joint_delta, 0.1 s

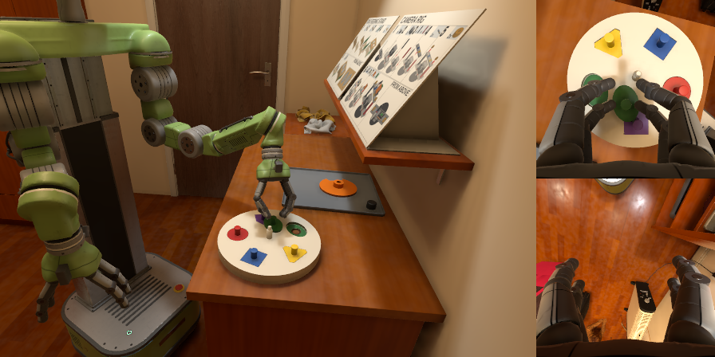R joints 20 -35 96 56 69 -158 3, 416 -322 25, 0 0 -100, 70 71 0, 126, tips 18 -74 147, 18 74 147, -18 74 147, -18 -74 147. L joints 1 0 76 43 65 -121 88, 618 105 83, 32 -38 -87, -77 -64 0, 28, tips 18 22 147, 18 -22 146, -18 -22 147, -18 22 147. Torso joints 534. Base. Camera 946 -510 551, -44 77 -46, 86 51 3

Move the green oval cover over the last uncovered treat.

R500499500500498502498500 L501495474519489518484499t500498500i500501500m500502500r500498500 B500500500
